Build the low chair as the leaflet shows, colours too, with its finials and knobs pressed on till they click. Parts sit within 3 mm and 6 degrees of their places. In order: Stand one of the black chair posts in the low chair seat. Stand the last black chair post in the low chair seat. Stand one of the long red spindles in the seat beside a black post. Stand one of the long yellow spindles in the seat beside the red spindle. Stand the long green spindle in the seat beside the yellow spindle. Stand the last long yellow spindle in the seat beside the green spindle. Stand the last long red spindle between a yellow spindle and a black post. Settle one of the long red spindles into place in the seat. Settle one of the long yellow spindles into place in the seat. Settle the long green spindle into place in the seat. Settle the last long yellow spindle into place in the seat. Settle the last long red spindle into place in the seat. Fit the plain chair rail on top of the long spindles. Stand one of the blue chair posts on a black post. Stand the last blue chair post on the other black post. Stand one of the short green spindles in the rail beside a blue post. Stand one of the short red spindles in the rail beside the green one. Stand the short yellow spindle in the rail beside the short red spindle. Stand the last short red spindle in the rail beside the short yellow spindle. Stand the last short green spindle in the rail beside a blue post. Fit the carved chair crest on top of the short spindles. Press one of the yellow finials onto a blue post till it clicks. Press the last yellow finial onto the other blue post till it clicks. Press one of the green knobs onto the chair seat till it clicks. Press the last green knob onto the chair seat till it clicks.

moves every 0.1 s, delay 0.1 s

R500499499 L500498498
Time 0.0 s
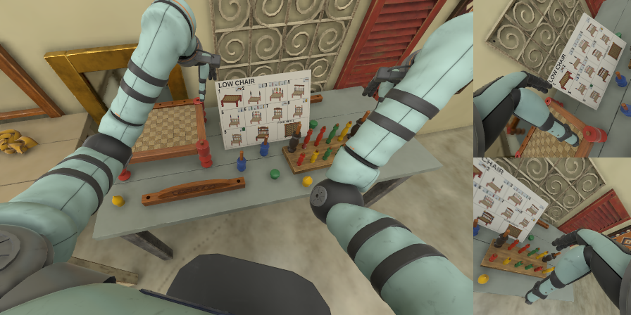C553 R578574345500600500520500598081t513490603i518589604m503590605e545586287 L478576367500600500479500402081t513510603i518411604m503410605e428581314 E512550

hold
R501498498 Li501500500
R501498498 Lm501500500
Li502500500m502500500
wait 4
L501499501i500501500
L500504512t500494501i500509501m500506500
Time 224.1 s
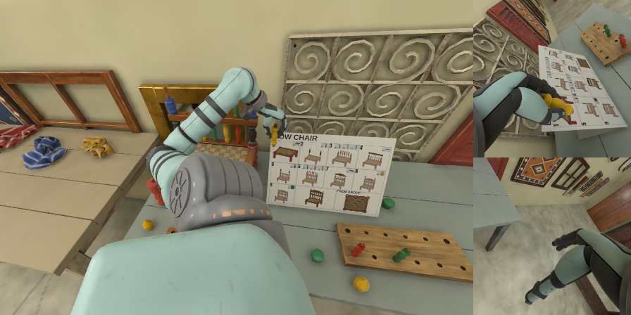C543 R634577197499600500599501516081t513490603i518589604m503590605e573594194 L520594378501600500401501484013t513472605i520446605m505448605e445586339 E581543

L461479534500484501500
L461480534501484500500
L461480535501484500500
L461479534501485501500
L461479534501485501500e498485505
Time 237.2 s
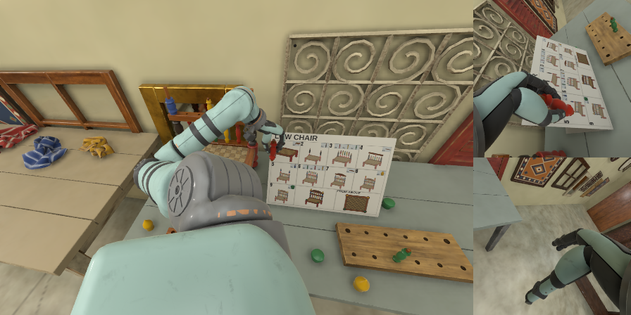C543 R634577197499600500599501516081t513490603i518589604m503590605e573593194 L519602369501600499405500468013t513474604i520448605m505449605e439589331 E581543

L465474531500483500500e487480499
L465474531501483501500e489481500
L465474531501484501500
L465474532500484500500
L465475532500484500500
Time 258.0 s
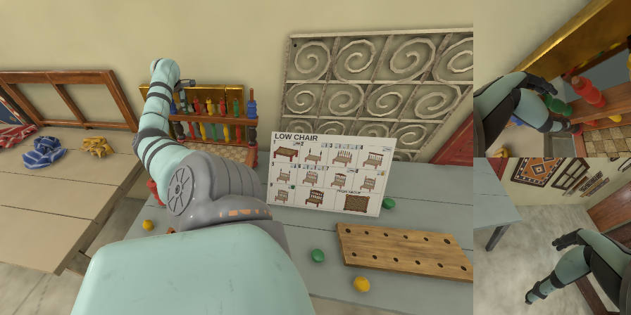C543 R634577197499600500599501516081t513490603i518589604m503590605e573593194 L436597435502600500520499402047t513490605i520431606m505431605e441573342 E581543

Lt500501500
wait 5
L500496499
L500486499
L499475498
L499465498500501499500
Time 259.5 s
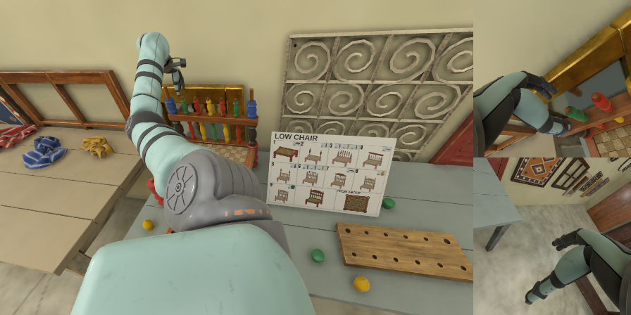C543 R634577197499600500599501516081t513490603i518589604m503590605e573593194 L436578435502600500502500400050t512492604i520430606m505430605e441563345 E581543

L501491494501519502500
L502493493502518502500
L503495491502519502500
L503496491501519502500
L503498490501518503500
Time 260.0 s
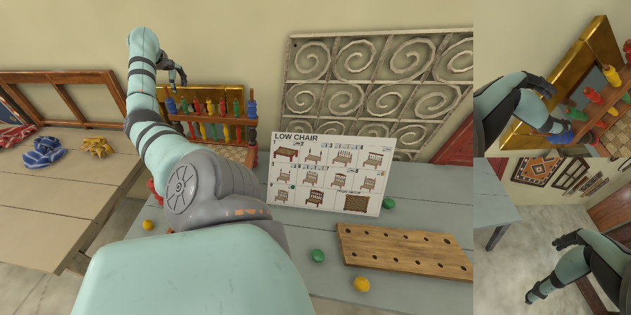C543 R634577197499600500599501516081t513490603i518589604m503590605e573593194 L438575432498600503466502406050t512492604i520430606m505430605e440562345 E581543

L503499489501518503500
L504501488501519503500
L505503487501519504500
L506504486501518504500e501508500
L506505486500518503500
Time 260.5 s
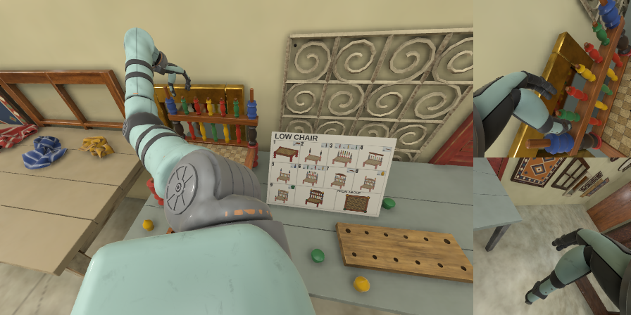C543 R634577197499600500599501516081t513490603i518589604m503590605e573593194 L440577426493600506435500424050t512492604i520430606m505430605e440563344 E581543

L506507485500518503500
L507508484500518504500
L508508483500518504500
L508510482499519504500
L508511482499519504500
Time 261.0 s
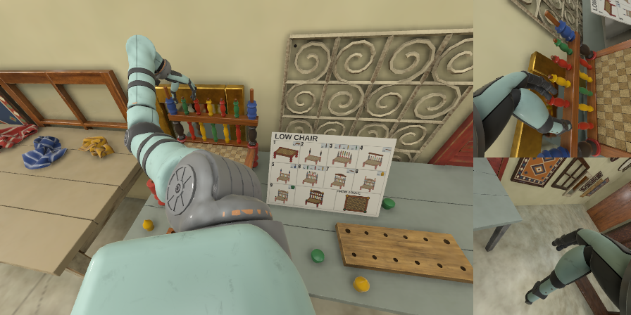C543 R634577197499600500599501516081t513490603i518589604m503590605e573594194 L444582418488599510413495450050t513492604i520430606m505430605e439569341 E581543

L508511482499517503500
L505506488499510502500
hold
hold
L500499499500500499500
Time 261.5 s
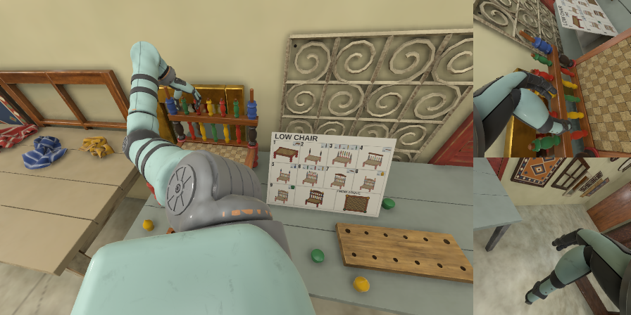C543 R634577197499600500599501516081t513490603i518589604m503590605e573594194 L447586413486598512406490469050t513492604i520430606m505430605e437572339 E581543

hold
L500499497500501500500
L504504490500508502500
L508511483500515503500e499511495
L509515479499518503500e499513494
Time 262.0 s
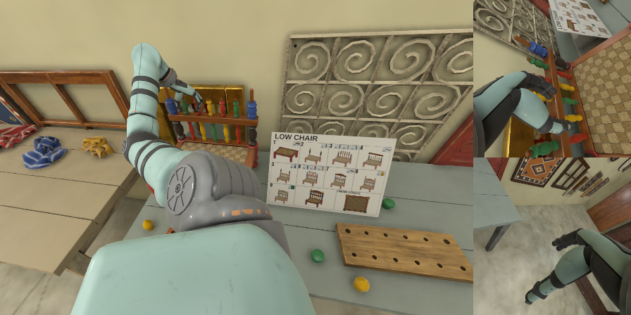C543 R634577197499600500599501516081t513490603i518589604m503590605e573594194 L448588410485598513403489477050t513492604i520430606m505430605e437573338 E581543

L510516478498519503500
L511516476498519503500
L511517475498519503500
L510517475498519503500
L511518474497519502500
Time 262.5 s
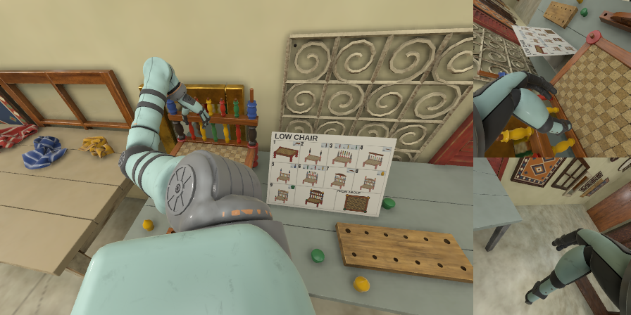C543 R634577197499600500599501516081t513490603i518589604m503590605e573593194 L455598398484597516402482513050t513492604i520430606m505430605e435579332 E581543

L512518474497519502500
L511519473497519502500e492503487
L511519472497518501500
L511518471497518501500
L511518471497519501500e493501488
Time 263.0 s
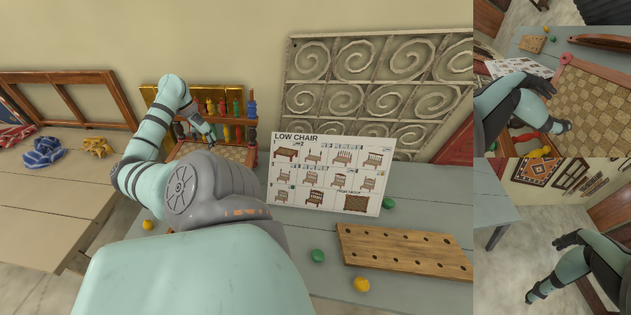C543 R634577197499600500599501516081t513490603i518589604m503590605e573593194 L461609384486598517414480546050t513492604i520430606m505430605e431583325 E581543

L510519470496519500500
L510519469496519500500
L509518469497519500500
L509518469496519500500e494500489
L509518468496519499500e495501489
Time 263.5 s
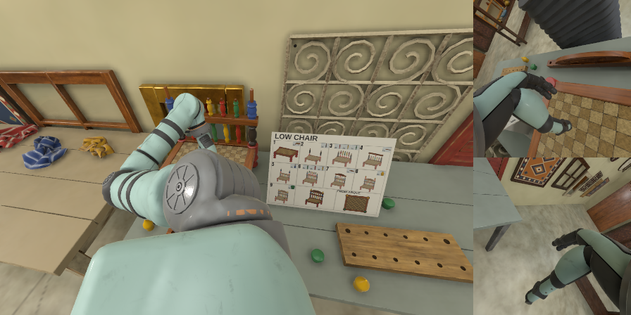C543 R634577197499600500599501516081t513490603i518589604m503590605e573594194 L467620368491598516437482575050t513492604i520430606m505430605e428585318 E581543

L507517467496518499500e496503488
L507517467496518499500e496502489
L506516466496518499500
L505515466496519499500
L503516465496519499500e497501489
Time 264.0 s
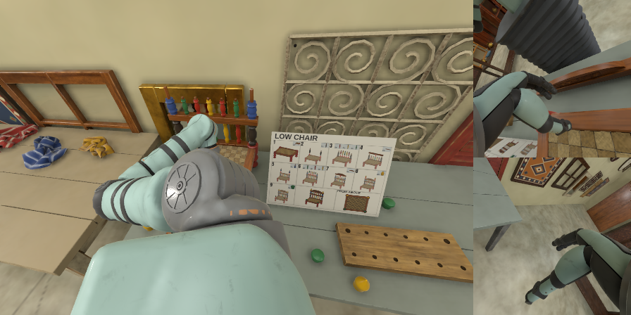C543 R634577197499600500599501516081t513490603i518589604m503590605e573593194 L472630350497599511467489594050t513492604i520430606m505430605e426586311 E581543

L502515465496518499500e496500488
L501515464496518499500
L500514465496518500500
L499513467496517500500e497501490
L497512471496515500500e498500492
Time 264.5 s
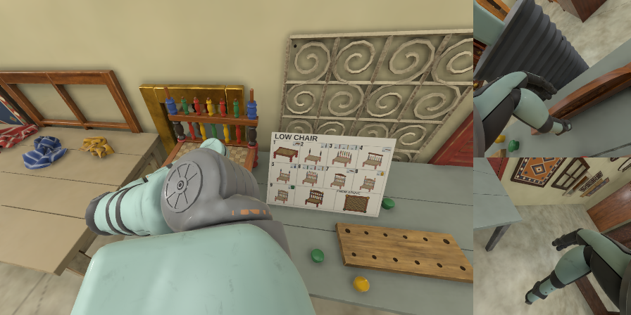C543 R634577197499600500599501516081t513490603i518589604m503590605e573594194 L473639331501600504502496600050t513492604i520430606m505430605e425588304 E581543

L497511479497512500500e500502494
L497510486498508501500
L498505493499504501500
hold
hold
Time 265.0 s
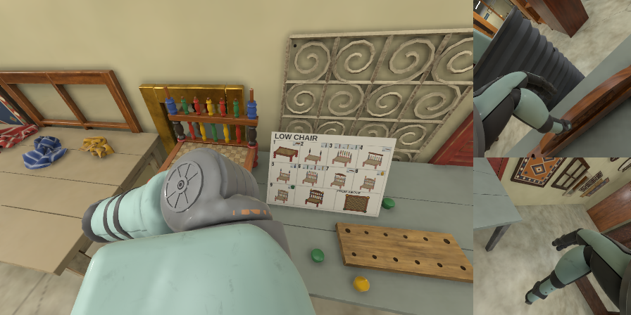C543 R634577197499600500599501516081t513490603i518589604m503590605e573594194 L472645322500600500518500598050t513492604i520430606m505430605e424589301 E581543

L499506499500501500500
L498515499
L498522499e507513493
L499525499
L500524499
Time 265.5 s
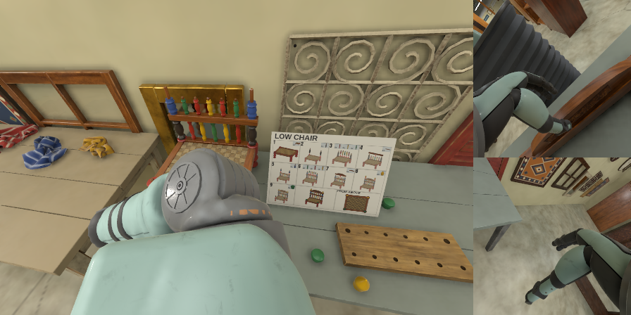C543 R634577197499600500599501516081t513490603i518589604m503590605e573593195 L472653322500600500519500598050t513492604i520430606m505430605e426593299 E581543

L500521499
L499515499e506508496
L500510499e503503500
L500504500e501501500
L499500500e500500499
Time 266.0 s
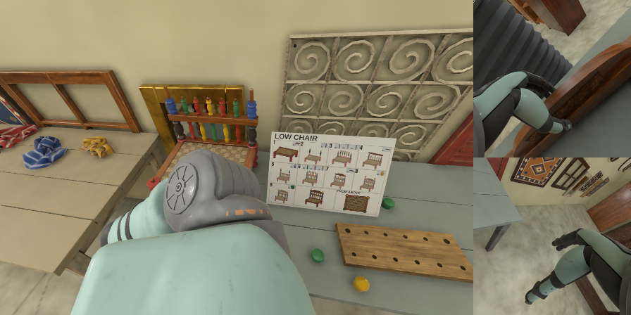C543 R634577197499600500599501516081t513490603i518589604m503590605e573594194 L472662322500600500519500598050t513492604i520430606m505430605e431600296 E581543

L499499499e500500499
Le500500499
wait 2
Lt500497500i500502500m500503500
Lt500495500i500504500m500505500
Lt500495500i500504500
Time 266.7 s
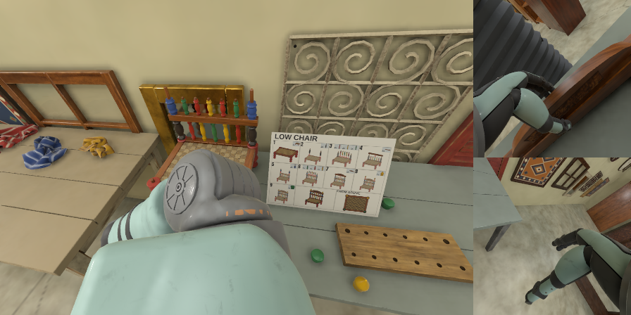C543 R634577197499600500599501516081t513490603i518589604m503590605e573594194 L472663322500600500519500598048t513491605i520430606m505431605e431600296 E581543

Lt500495500i500505500m500505500
Lt500496500i500505500m500505500
Lt500496500i500505500m500505500
Lt500496500i500506500m500505500
Lt500496500i500506500m500505500
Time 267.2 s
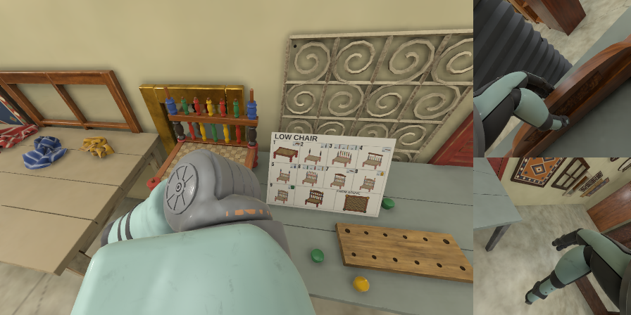C543 R634577197499600500599501516081t513490603i518589604m503590605e573594194 L472663322500600500519500598034t513485605i520438606m505438605e431600296 E581543

Lt500496500i500506500m500505500
Lt500496500i500506500m500505500
Lt500495500i500506500m500505500
Lt500495500i500506500m500505500
Lt500495500i500507500m500505500
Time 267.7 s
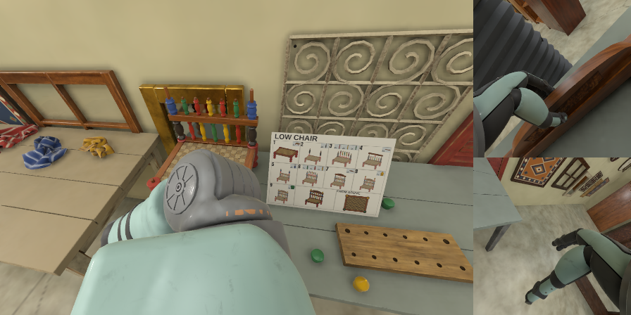C543 R634577197499600500599501516081t513490603i518589604m503590605e573594194 L472663322500600500519500598020t513479605i520446606m505446605e431600296 E581543

Lt500495500i500502500m500505500
Lt500499500i500502499m500501500
Lt500493498i499505498m500502499
Lt501486496i498509497m500505497
Lt502482494i498511497m500508496
L500497500
L500489500500498499500t502482494i498511496m499508497
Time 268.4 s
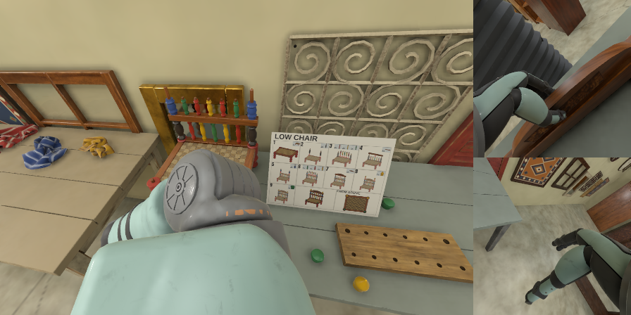C543 R634577197499600500599501516081t513490603i518589604m503590605e573594194 L472663322500600500519500598013t513475604i520450606m506449605e431600296 E581543

L500480499500496499500
L501474500501491500500
L503472501502487499500
L506469502502484498500
L508467504502482497500e491488496
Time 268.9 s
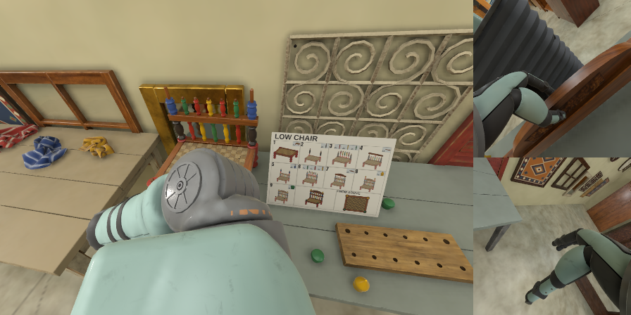C543 R634577197499600500599501516081t513490603i518589604m503590605e573594194 L473652323501600502503498600013t512476605i520450606m505450605e426593297 E581543

L510468505503482496500e494492494
L511469506503482496500e494491496
L512469507503482496500e494491497
L513469508503483495500e496493498
L513470508503483494500e497493499
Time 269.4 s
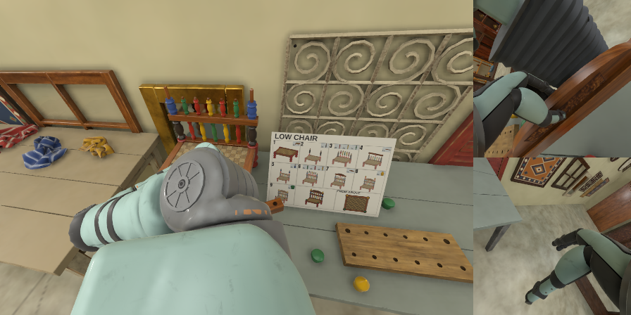C543 R634577197499600500599501516081t513490603i518589604m503590605e573594194 L480635327506599509469494595013t513476605i520450606m505450605e422587296 E581543

L514469509503482494500e497494499
L514469510502482495500
L513469512502483495500
L513469513502483494500
L512469513501483494500e500501502
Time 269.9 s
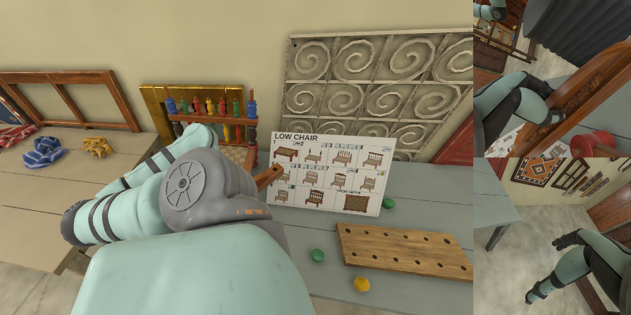C543 R634577197499600500599501516081t513490603i518589604m503590605e573593194 L487619334512598516439494579013t513476605i520450606m505450605e420583296 E581543

L512468514501483494500e504509503
L511468515501482494500e505507506
L510469517500482494500
L509469518499483494500
L507468519499483494500e501496513
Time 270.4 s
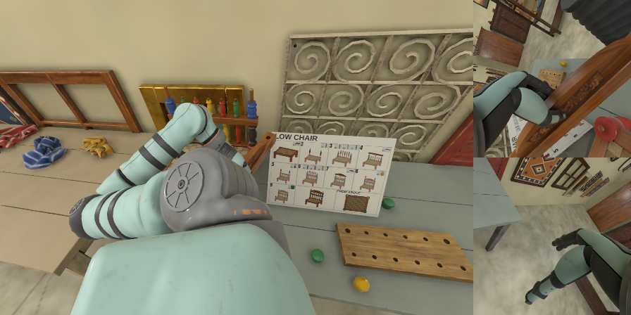C543 R634577197499600500599501516081t513490603i518589604m503590605e573594194 L494603344516596521416502554013t513476605i520450606m505450605e421584300 E581543

L506468520499482495500e504502514
L504468521499482495500e505500516
L503468523498482495500e501492516
L501469524497482496500e503495518
L499471523497484497500e505496519
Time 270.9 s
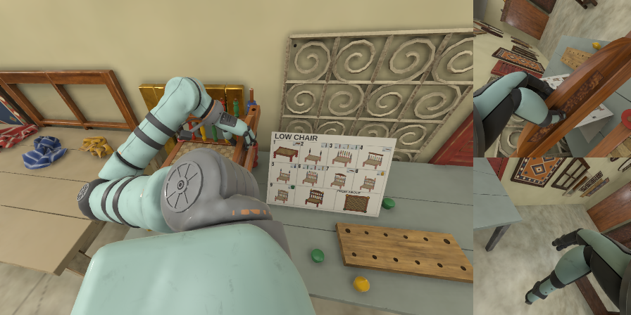C543 R634577197499600500599501516081t513490603i518589604m503590605e573594194 L497586356517596523403512522013t513476605i520450606m505450605e422582309 E581543

L499482514499490498500e502498510
Le500499502
hold
L499497498
L499495500500499499500
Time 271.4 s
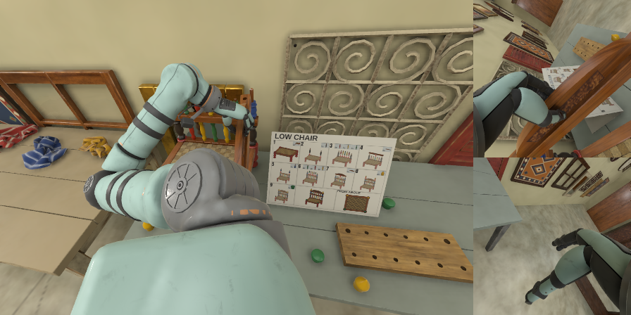C543 R634577197499600500599501516081t513490603i518589604m503590605e573593194 L497580362516596523402514510013t513476605i520450606m505450605e424580314 E581543

L497486511498493498500e505501510
L495475523496486498500e505494518
L494472529496483498500e503486519
L492472531496482498500e504486519
L489472532495482498500e508490521
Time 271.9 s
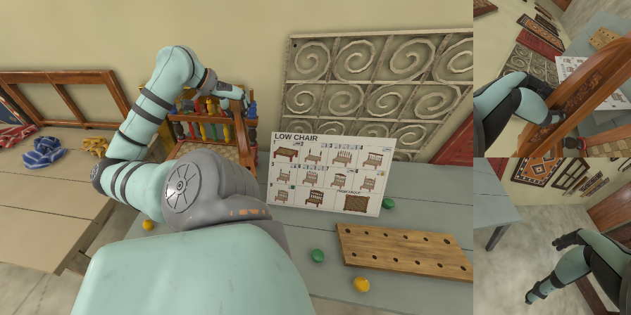C543 R634577197499600500599501516081t513490603i518589604m503590605e573594194 L495571372515597520402518488013t513476605i520450606m505450605e425577320 E581543

L487473532495482499500e509487522
L486474533496482500500e509485521
L485476534496482500500e509486519
L483477534495482500500e511484520
L481479534495482500500e511485518
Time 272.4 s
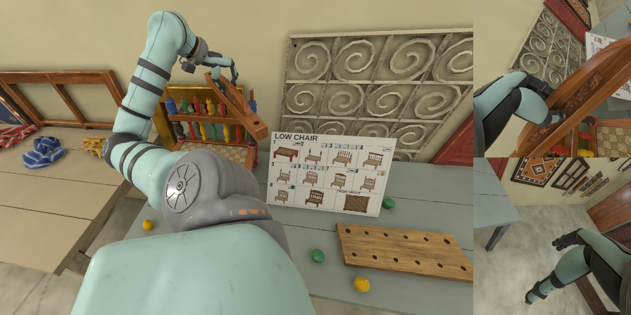C543 R634577197499600500599501516081t513490603i518589604m503590605e573593194 L487559391511598514412516455013t513476605i520450606m505450605e430569332 E581543

L480481535496482501500e513486518
L480483534496482502500e515485519
L480485533496482502500e515484517
L479487533496482502500e517485517
L479490532496481502500e517486515
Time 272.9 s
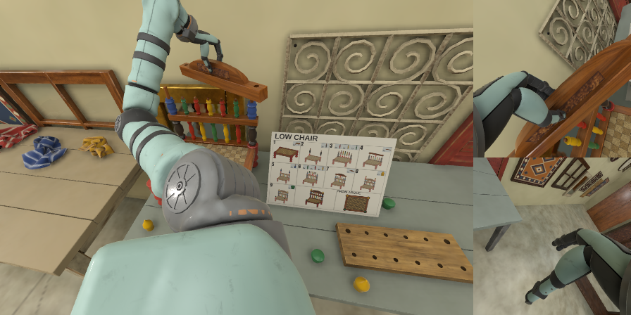C543 R634577197499600500599501516081t513490603i518589604m503590605e573594194 L476551411506600507432509427013t513476605i520450606m505450605e437560342 E581543

L480493529497481502500e517487515
L481497526498482502500e518493514
L482500523498482502500e515493511
L486504517498483503500
L490506512499485502500
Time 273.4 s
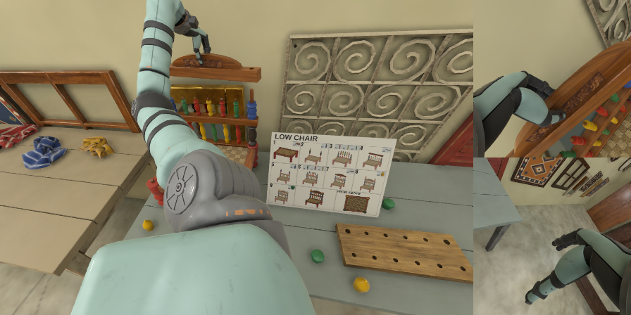C543 R634577197499600500599501516081t513490603i518589604m503590605e573594193 L466550426502600501460502408013t513476605i520450606m505450605e446554350 E581543

L493507507500488501500
L496507502500490501500
L497507500500493501500
L498507499
L499505498501499500500
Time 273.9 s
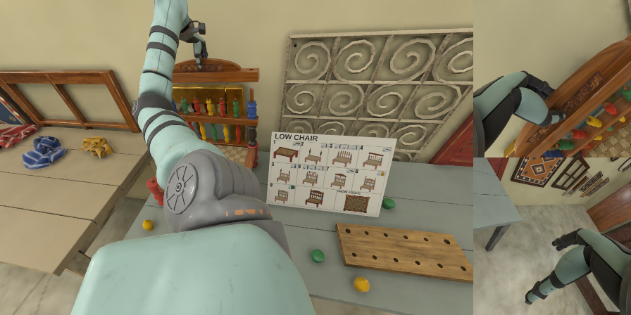C543 R634577197499600500599501516081t513490603i518589604m503590605e573594193 L464556429500600500478500402013t513476605i520450606m505450605e446555350 E581543

L499502498
L499500498
hold
hold
hold
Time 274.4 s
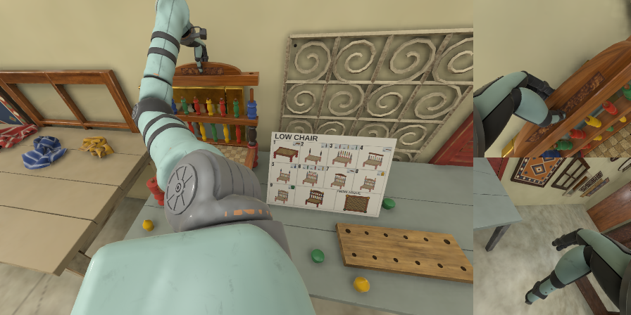C543 R634577197499600500599501516081t513490603i518589604m503590605e573594193 L464558429500600501479501402013t513476605i520450606m505450605e446557349 E581543

hold
hold
L499497496
hold
hold
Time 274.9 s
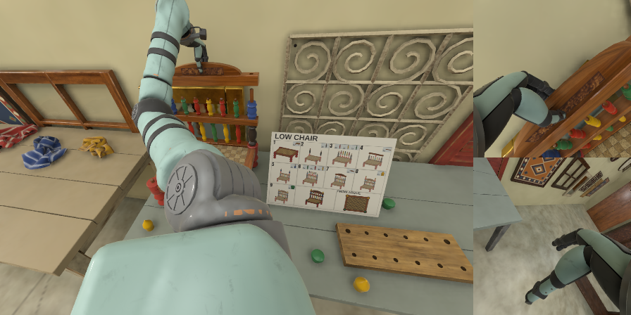C543 R634577197499600500599501516081t513490603i518589604m503590605e573594193 L464558429500600501479501402013t513476605i520450606m505450605e445558349 E581543

L499496498
hold
hold
L499498498
L500499499501499501500
